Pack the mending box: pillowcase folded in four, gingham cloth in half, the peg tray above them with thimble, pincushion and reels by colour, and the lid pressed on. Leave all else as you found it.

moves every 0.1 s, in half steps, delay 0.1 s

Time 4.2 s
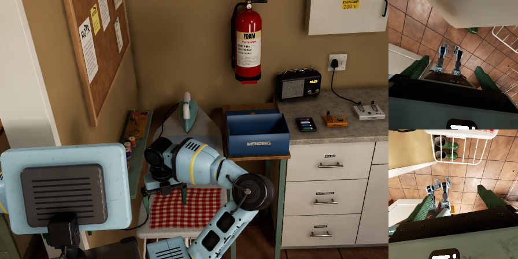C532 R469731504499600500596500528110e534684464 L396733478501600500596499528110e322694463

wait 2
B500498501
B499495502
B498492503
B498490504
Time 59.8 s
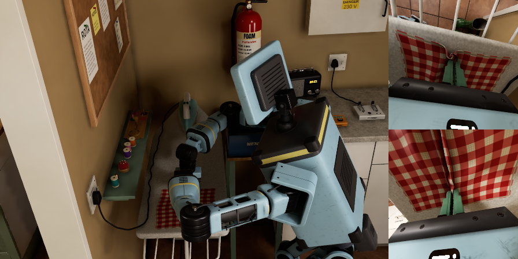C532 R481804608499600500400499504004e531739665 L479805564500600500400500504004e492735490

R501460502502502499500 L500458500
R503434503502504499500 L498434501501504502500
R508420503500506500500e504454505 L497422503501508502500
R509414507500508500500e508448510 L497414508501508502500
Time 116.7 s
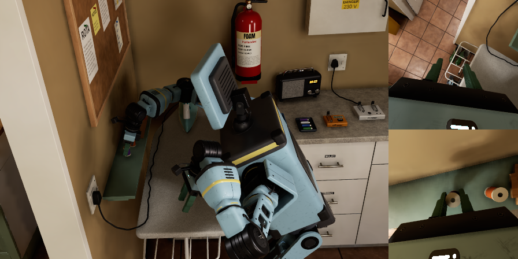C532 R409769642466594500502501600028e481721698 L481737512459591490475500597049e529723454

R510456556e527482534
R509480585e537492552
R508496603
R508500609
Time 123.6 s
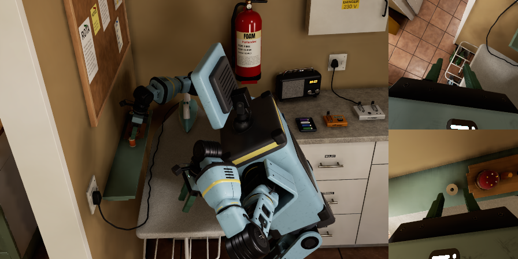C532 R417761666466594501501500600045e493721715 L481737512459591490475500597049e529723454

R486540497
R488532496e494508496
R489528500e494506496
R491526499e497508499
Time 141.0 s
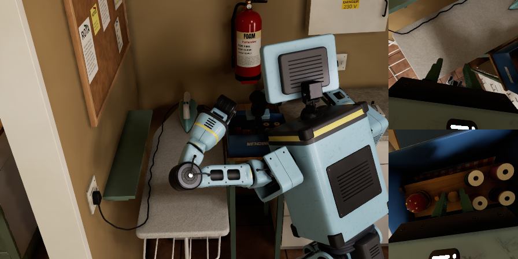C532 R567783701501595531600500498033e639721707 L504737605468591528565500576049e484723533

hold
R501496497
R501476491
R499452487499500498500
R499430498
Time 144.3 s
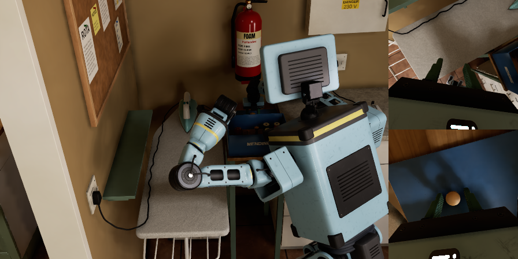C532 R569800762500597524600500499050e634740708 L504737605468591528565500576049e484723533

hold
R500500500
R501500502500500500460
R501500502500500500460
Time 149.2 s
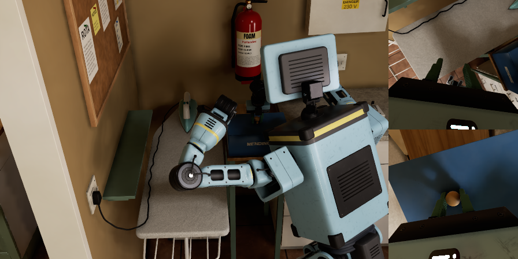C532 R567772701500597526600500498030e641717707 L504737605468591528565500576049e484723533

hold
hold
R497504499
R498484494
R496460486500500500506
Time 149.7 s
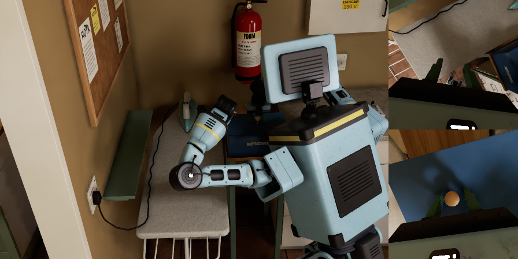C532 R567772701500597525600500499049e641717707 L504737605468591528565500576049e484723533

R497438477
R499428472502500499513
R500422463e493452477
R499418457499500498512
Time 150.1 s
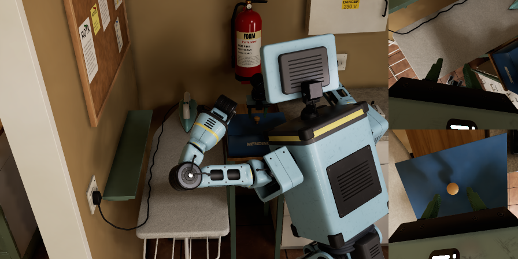C532 R567760697500597526600500499068e640712705 L504737605468591528565500576049e484723533

R499416455
R499424457
R500452474
hold
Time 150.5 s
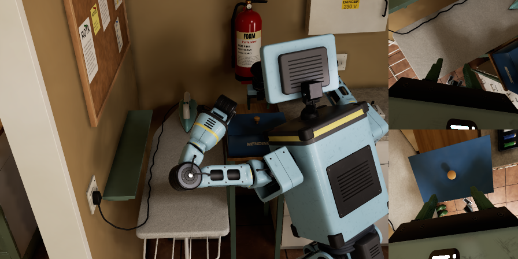C532 R566745688501597525600500499080e638702699 L504737605468591528565500576049e484723533

hold
hold
hold
hold
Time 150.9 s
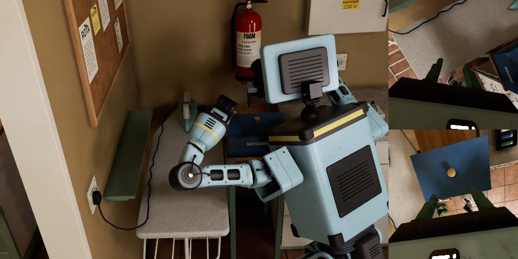C532 R567741686501597525600499499080e637701698 L504737605468591528565500576049e484723533

R500500500
hold
hold
hold
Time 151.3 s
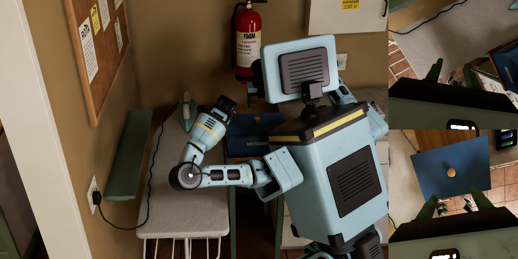C532 R567741686501597525600499499080e637701698 L504737605468591528565500576049e484723533

hold
hold
hold
hold
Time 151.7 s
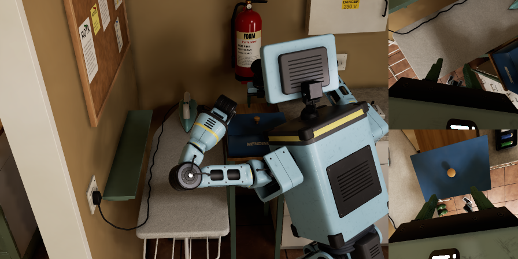C532 R567741686501597525600499499080e637701698 L504737605468591528565500576049e484723533

done
